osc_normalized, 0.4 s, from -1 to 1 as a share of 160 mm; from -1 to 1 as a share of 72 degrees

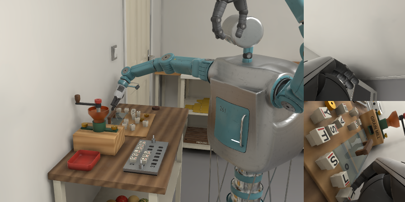R 386 -715 891, 34 -25 -91, 59 81 0, 11, tips 15 28 124, 15 65 126, 6 43 74. L 451 300 1406, 0 0 -100, -100 0 0, 45, tips 15 -17 124, 21 -77 125, 4 -77 125. Base. Camera 985 899 1471, -45 -84 -30, -89 47 1

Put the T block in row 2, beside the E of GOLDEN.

[0.000, 0.000, 0.034, 0.000, 0.000, 0.000, 1.00, 0.005, 0.062, -0.017, 0.013, -0.065, -0.023, 0.000, 0.000, -0.017, 0.000, 0.000, 0.000, 0.000, 0.000, 0.000, 0.07, 0.000, 0.000, 0.000, 0.000, 0.000, 0.000, 0.000, 0.000, 0.000, 0.000, 0.000, 0.000]
